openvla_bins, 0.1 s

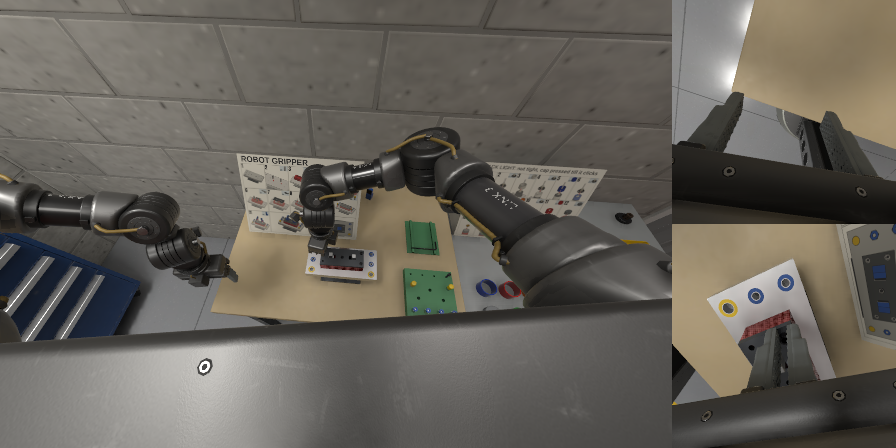R -41 79 740, 0 50 87, 26 -83 48, 8. L -334 157 654, 0 51 86, 100 -6 3, 76. Base. Camera 794, 0 -51 -86

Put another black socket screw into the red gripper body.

128 128 128 129 148 162 1 128 128 128 128 128 128 176 128 128 128
